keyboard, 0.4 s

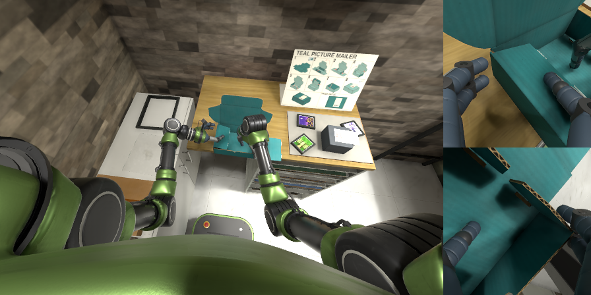R 140 779 393, 24 95 -20, 59 -30 -75, 89, tips 0 -53 146, 12 53 147, -12 53 147. L -26 745 478, 66 55 51, 64 -6 -77, 66, tips 0 41 148, 12 -42 149, -12 -42 149. Base. Camera 815, 0 89 46, 100 0 0

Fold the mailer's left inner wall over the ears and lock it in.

R> z11 thumb 0 -1 0 L> f1 w1 k2 q6 z33 thumb 0 26 -5 index 0 -13 -2 middle 0 -13 -2
